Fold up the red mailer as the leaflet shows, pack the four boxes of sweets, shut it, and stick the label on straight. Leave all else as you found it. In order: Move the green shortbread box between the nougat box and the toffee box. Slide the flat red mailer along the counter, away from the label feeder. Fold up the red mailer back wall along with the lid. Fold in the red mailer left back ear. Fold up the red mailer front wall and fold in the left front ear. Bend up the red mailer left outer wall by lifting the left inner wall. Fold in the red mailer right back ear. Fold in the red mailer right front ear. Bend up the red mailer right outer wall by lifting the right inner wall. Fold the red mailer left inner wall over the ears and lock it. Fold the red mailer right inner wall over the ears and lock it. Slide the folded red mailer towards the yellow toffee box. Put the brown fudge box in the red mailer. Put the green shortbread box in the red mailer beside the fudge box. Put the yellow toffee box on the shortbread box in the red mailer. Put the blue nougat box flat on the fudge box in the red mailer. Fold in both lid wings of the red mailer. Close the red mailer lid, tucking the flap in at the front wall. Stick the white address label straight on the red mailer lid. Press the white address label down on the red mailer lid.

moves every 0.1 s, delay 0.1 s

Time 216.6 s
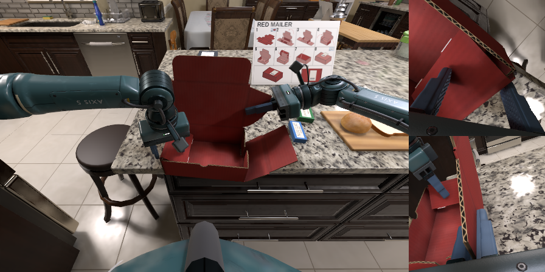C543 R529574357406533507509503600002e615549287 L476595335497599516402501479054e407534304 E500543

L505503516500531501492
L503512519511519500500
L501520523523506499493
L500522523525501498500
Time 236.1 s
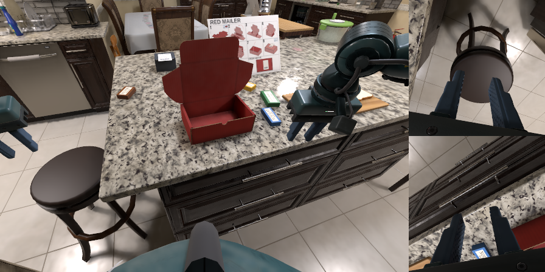C543 R558576329500598517400500500032e621519279 L397576317491599515413500451032e368537243 E500543

B503538447
B504538446
B504538445
B503538446
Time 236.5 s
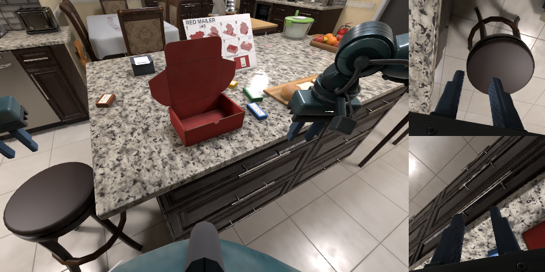C543 R558576329500598517400500500032e621519279 L397576317491599515413500451032e368537243 E500543

B503538447
B503538447
B503537448
B503536449
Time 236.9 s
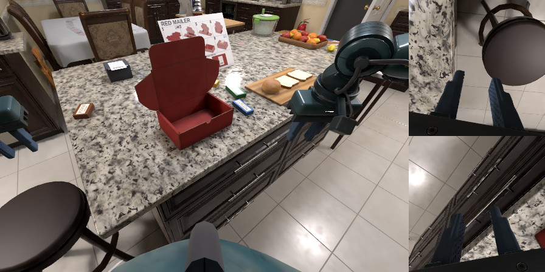C543 R558576329500598517400500500032e621519279 L397576317491599515413500451032e368537243 E500543

B503534451
B503533453
B503531456
B502529459
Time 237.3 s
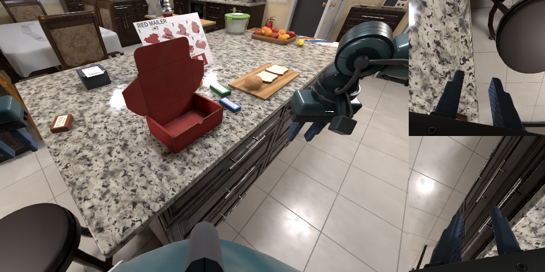C543 R558576329500598517400500500032e621519278 L397576317491599515413500451032e367537243 E500543

B502527463
B502525466
B502522469
B501519473
